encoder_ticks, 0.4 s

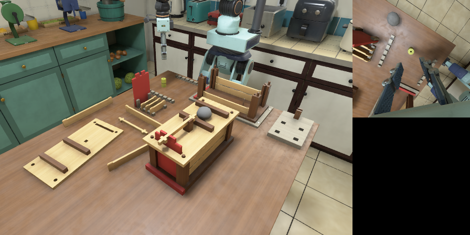R joints 7 28 -9 104 5 49 26, 498 -115 198, 0 0 -100, -70 -71 0, 48. Torso joints 393. Base. Camera 1336 662 625, -62 -51 -60, -64 77 0
2124,2362,1947,3228,2110,2607,2349,48,393,0,0,2048

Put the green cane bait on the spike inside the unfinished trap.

2123,2361,1946,3229,2110,2607,2350,48,393,2,-9,2052
